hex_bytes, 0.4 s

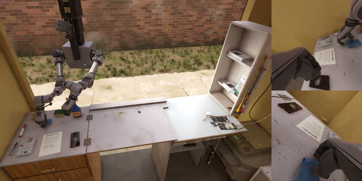R -791 1042 988, -4 99 10, 17 10 -98, 30, tips 15 24 124, 22 69 125, 5 70 125, -11 40 66, -27 38 60. L -528 875 940, 0 100 0, 69 0 73, 0, tips 14 -43 124, 21 -53 126, 5 -51 125, -12 -41 60, -27 -39 55. Base. Camera 1086, 0 57 82, 100 0 0

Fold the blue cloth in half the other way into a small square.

80280A855800800800AED800800800800800800800800800800800800800800800800800800800800800FFF800800800800800800800800800800800800800800800800800800
